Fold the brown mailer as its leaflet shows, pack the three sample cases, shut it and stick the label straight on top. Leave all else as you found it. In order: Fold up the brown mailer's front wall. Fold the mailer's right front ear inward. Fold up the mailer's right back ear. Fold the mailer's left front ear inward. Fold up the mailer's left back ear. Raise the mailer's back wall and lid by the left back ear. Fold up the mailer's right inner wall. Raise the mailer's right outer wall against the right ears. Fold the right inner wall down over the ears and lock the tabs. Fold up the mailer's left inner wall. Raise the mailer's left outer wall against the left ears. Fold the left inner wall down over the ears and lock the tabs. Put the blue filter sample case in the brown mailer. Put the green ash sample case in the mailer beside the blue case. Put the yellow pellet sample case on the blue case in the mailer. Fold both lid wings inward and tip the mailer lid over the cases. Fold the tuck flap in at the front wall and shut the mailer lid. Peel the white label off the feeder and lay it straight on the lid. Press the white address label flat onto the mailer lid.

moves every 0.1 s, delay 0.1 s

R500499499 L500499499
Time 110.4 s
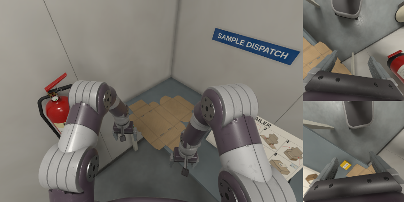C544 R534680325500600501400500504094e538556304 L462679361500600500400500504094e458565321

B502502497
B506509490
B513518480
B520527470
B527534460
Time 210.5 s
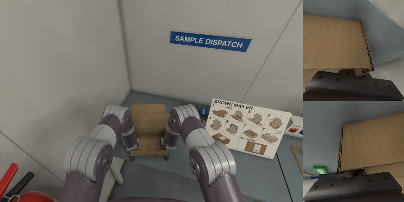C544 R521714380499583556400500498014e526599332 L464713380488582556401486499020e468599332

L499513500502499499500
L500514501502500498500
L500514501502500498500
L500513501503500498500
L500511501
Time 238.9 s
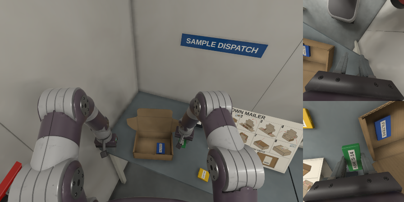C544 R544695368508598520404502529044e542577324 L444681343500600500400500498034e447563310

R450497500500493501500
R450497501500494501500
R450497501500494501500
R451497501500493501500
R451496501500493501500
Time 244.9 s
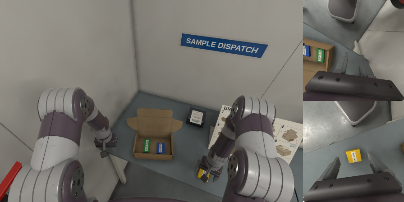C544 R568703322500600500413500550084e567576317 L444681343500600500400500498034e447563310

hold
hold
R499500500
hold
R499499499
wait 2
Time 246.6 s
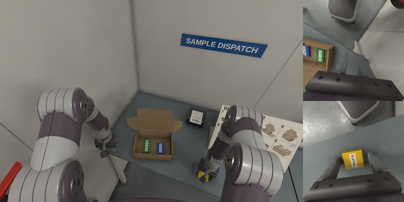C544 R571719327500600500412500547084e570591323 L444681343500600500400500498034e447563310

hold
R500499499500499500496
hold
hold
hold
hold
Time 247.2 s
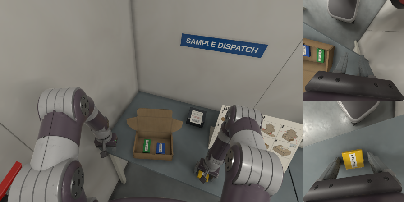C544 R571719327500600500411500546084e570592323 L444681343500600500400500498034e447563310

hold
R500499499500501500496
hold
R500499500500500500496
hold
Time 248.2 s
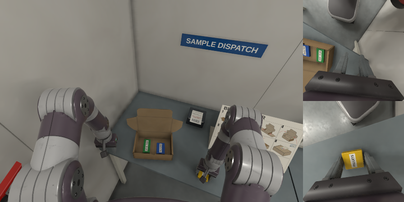C544 R571719327500600500411500546064e570592323 L444681343500600500400500498034e447563310

hold
R500499500500500500496
hold
R500499499500500500496
hold
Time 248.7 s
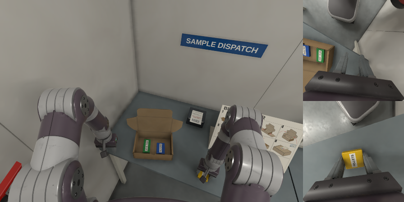C544 R571719327500600500411500546056e570592323 L444681343500600500400500498034e447563310

R499500499500500500496
hold
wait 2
R497478501500499500500
R493459504500498500500
R480459512500496500500e475463488 Le500500501
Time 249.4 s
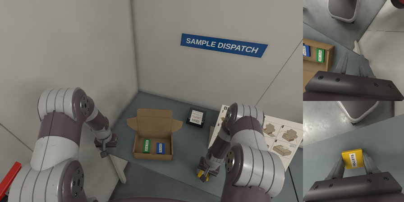C544 R570716327500600500411500546055e569588322 L444681343500600500400500498034e447563310

R467469520500493500500e465474494
R459475525500491500500e462482499
R457477527499491500500e463485500
R457480528500491501500
R457482527500491501500
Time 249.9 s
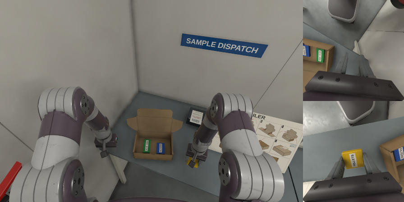C544 R552698339501600500406501533055e552574319 L444681343500600500400500498034e447562311

R459486526500492501500
R460490525500492501500
R461494524500492501500
R462496524500493501500
R463498524501493501500
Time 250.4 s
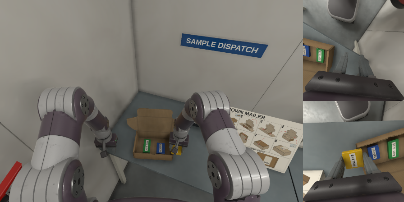C544 R531692353500600500402500519055e537573320 L444681343500600500400500498034e447562311

R464499523501493500500
R466500521500493500500
R469499519500493501500
R480499513
R491499506
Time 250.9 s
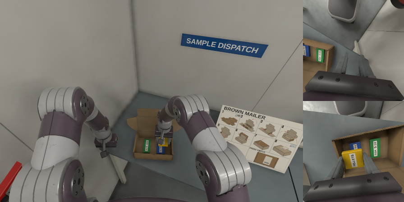C544 R513692364500600499400500507055e527580323 L444681343500600500400500498034e447562310

R497499501
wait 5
R501499499
hold
hold
R501516500
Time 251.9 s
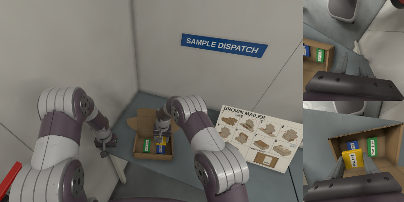C544 R512692365500600500400500507055e526581323 L444681343501600500400501498034e447562310

R501533502
R501537501
R500530501
R500526499
R500523499
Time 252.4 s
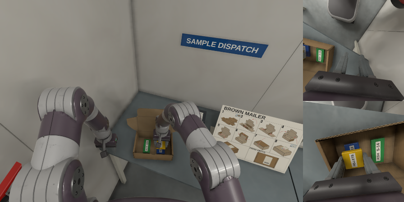C544 R512706366500600499400500507055e524592327 L444681343500600500400500498034e447562310

R500517499
R501511499501500500510
R501505499
hold
hold
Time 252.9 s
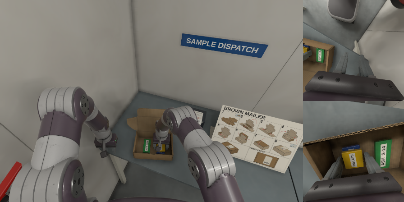C544 R512715366500600500400500507065e524599329 L444681343501600500400501498034e447562310

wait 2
R500476499 L503495507501508499500
R500453498 L506490515502516499500
R501444495500499500500 L507488517502519499500
R504449492499497500500 L508488517502519498500
R509460494500491501500 L508489518502519498500
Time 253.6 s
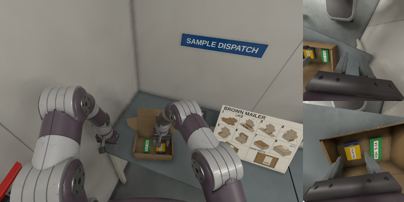C544 R512699366500600501400500507065e525586325 L446678348502600502401502517034e448562311

R515471496500485502469 L507489518502519498500
R519477498501482502500 L507489519503519499500
R520479499501481502500 L507489519503519499500
R520480498501481502500 L507488517503520499500
R520480499502481502500 L507489517503520499500
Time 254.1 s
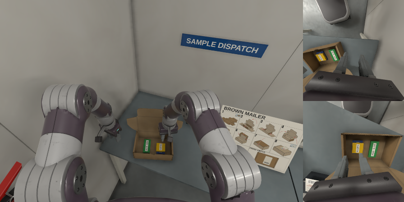C544 R519683364496600502402497480034e532572320 L449672359506600504414503550034e449561312

R520480501503481502500 L507489518503519499500
R519481502503481501500 L507488518503519499500
R519481504503481501500 L507489518503519499500
R519481505503481501500 L507489518504519499500
R519482506503481501500 L507489517504518499500
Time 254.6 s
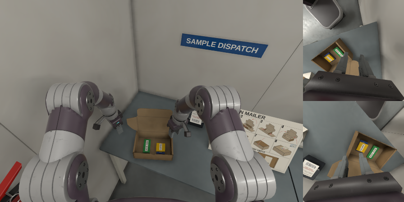C544 R529673365492600505415496447034e540565316 L453666369509599506437501578034e450562314

R519483508503481501500 L507489517504518499500
R519483509504481500500 L507492518504518499500
R519483510504481500500 L507495518503518499500
R519483512504481500500 L506496517504518499500
R518485512504481500500 L506499517504518499500
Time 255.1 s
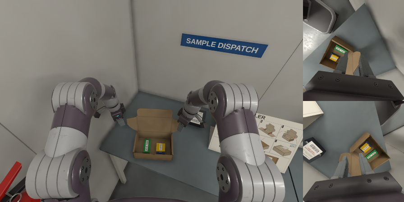C544 R540664370488599508439499421034e546561313 L456662379513599508467497594034e450565318

R514489512505481500500 L507501517504517500500
R509493512505481500500 L507503516504516500500
R503500514505481500500 L505503514504516500500
R497507515505481500500 L504502513504515499500
R493511515505482500500 L503501509503509499500
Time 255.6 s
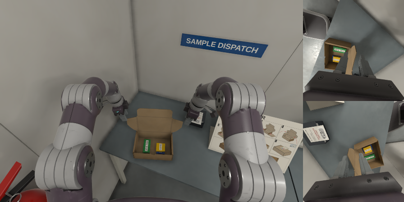C544 R546660378485598512470507405034e551562315 L459663388516598510499490600034e451570323

R491511513504483500500 L501501504
R493507508503489500500 L501500501501500500500
R497503504
R499501501
hold
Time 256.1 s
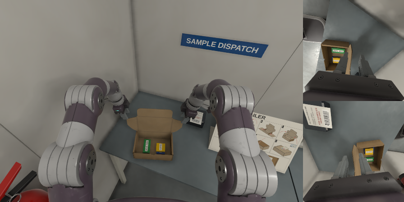C544 R543665384482598513493512401034e550568319 L461664390518598511507488599034e451572324

hold
hold
R498512502493500500500 L502513497492499501500
R497525503486500500500 L504526495486498501500
R497527503488500499500 L505528498488499501500
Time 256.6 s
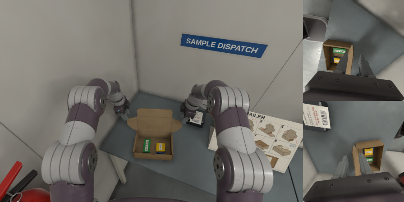C544 R542668385482598507493505400034e550571323 L461667390517598504506495600034e451574328

R497520502495500499500 L504520499
R497513498499500500500 L503514496499500500500
R497511496 L502511495
R498507497 L501507497
hold
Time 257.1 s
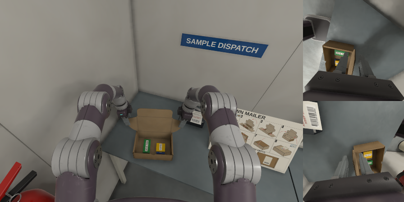C544 R540678385482598498493497400034e549582328 L463677389517599496505503600034e453584332

hold
R501499499500500500466 L500499499500500500466
hold
hold
hold
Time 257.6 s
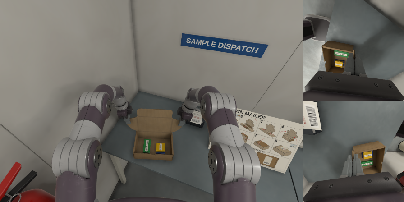C544 R541678385482598498493497400006e549582328 L463678389517598496505503600006e453585332

L500499499500499500500
R499499497500505500500e500503501 L500499497500495500500e500493502
R498499494501511499500e499494497 L501499494501489500500e500494503
R498499492501514499500 L501499493501486501500
R497499491500515499500 L502499492501486501500
R497499492500515499500 L502499492500486500500
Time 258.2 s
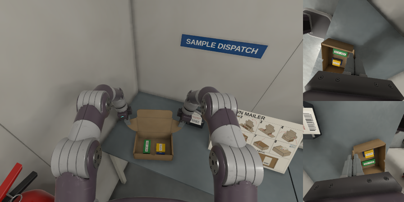C544 R540680383483599501480498402006e549581327 L463679388517599499492502600006e453582331

R497499493500515500500 L502499493500486500500
R497499493500515500500 L502499493501486500500
R496499493501515500500 L503499492501486500500
R496499493501515500500 L503499492500486500500
R495499493500515499500 L504499493500485501500
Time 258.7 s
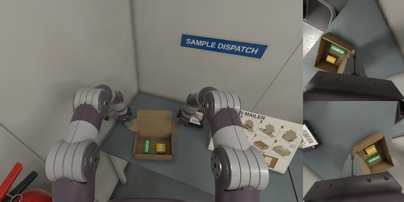C544 R539679380484599507454499411006e548576324 L463679384516599505467501594006e453578328

R495499494500514499500 L505499493500485501500
R494499494500514500500 L505499493500485500500
R494500494500515500500 L505499494500486500500
R494500494500515500500 L505499494501486500500
R495500494501514500500 L505499493501486500500
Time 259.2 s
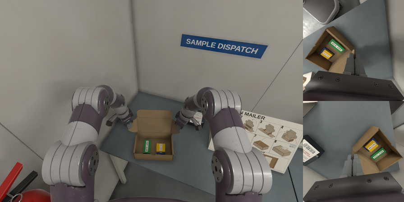C544 R537679377488599511431500427006e546573322 L465679381514599509443501582006e455575326

R495500494501514499500 L505499493501485500500
R494500494501515499500 L506499494501484500500
R493500494501517500500 L507499494501483501500
R492500495501517500500 L507499494501483501500
R492500495501517500500 L507500494502483501500
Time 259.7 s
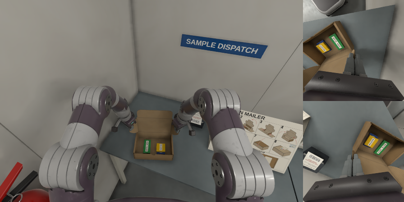C544 R535679375492598516416501446006e543571319 L467679379511598514424499565006e458572323

R492501495502517500500 L507500494502483501500
R493501495503517500500 L507500494503483500500
R492502494504517502500 L507501493504482498500
R492502493504517504500 L507502492505482497500
R493502493504514504500 L507501493505486497500
